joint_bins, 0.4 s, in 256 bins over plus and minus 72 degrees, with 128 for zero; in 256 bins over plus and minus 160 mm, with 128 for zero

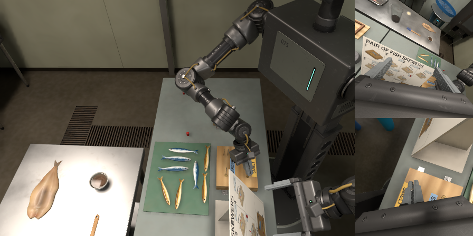R joints 60 6 -93 107 -61 -32 -94, 337 93 82, 0 47 -89, 100 0 0, 2. L joints 82 82 -60 130 -58 3 -56, 488 349 416, 60 -47 -64, -42 -87 25, 110. Torso joints 883. Base. Camera 788 520 1164, -24 -59 -77, -88 46 -8

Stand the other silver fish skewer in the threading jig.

127 128 128 127 129 128 127 1 128 128 128 128 128 128 128 255 128 128 128 128
